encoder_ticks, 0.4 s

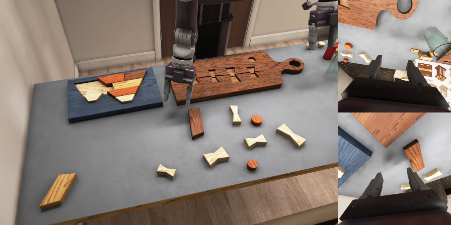R joints 12 19 80 74 24 -18 -7, 397 -289 89, 34 -20 -92, 49 87 -1, 67. L joints 21 25 33 131 -16 -33 -6, 349 264 191, 40 0 -92, 0 100 0, 68. Torso joints 889. Base. Camera 1087 -474 828, -65 15 -75, 23 97 -1
2184,2269,2964,2895,2325,1840,1964,67,2285,2334,2427,3537,1871,1678,1980,68,889,0,0,2048

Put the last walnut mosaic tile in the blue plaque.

2118,2328,2951,2799,2195,1904,1975,67,2286,2334,2427,3537,1870,1678,1980,68,889,0,0,2048
